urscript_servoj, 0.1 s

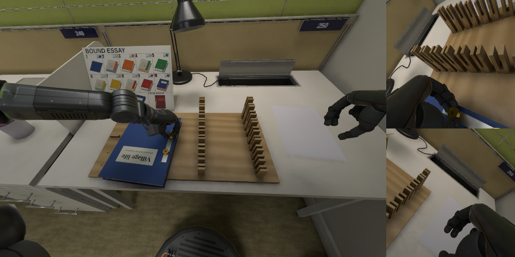R joints 87 69 -49 123 76 -88 40, 466 -280 215, 0 0 -100, 99 17 0, 30, tips 15 25 124, 24 69 125, 7 69 126, -10 40 66, -21 39 59. L joints 129 58 -133 121 73 -35 35, 474 196 63, -1 1 -100, -81 59 1, 14, tips 15 -33 124, 23 -62 125, 6 -62 125, -10 -43 56, -22 -42 51. Torso joints 173. Base. Head 13 40. Camera 163 18 499, 62 17 -76, 22 -98 -4
servoj([1.5101, 1.1963, -0.8614, 2.1399, 1.3313, -1.5404, 0.6913]) # right
rq_move(176) # right
set_thumb([0.015, 0.025, 0.124]) # right
set_index([0.024, 0.069, 0.125]) # right
set_middle([0.007, 0.069, 0.126]) # right
set_ring([-0.010, 0.040, 0.066]) # right
set_little([-0.021, 0.039, 0.059]) # right
servoj([2.2591, 1.0133, -2.3132, 2.1200, 1.2729, -0.6132, 0.6108]) # left
rq_move(217) # left
set_thumb([0.015, -0.033, 0.124]) # left
set_index([0.023, -0.062, 0.125]) # left
set_middle([0.006, -0.062, 0.125]) # left
set_ring([-0.010, -0.043, 0.056]) # left
set_little([-0.022, -0.042, 0.051]) # left
set_torso([0.173])
set_base([0.000, 0.000, 0.0000])
set_head([0.2224, 0.6935])

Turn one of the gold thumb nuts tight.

servoj([1.5212, 1.1939, -0.8561, 2.1395, 1.3377, -1.5506, 0.6916]) # right
set_middle([0.007, 0.068, 0.126]) # right
set_little([-0.021, 0.039, 0.060]) # right
servoj([2.2150, 1.0401, -2.2503, 2.0333, 1.6465, -0.5829, 0.0259]) # left
rq_move(255) # left
set_thumb([0.015, -0.042, 0.121]) # left
set_index([0.023, -0.058, 0.124]) # left
set_middle([0.006, -0.059, 0.123]) # left
set_little([-0.021, -0.042, 0.051]) # left
set_torso([0.170])
set_base([0.000, 0.000, 0.0003])
set_head([0.2239, 0.6941])
